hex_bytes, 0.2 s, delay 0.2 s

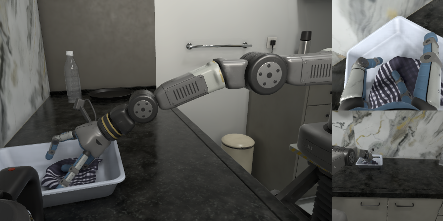R -245 265 502, -84 53 -10, 46 81 37, 32, tips 0 -23 123, 91 0 113, 0 22 123, -92 0 112. Camera 1134, 0 28 96, 100 1 0

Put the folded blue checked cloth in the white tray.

7FD7E880482C80580DBB6800800800800800800800800800800800800
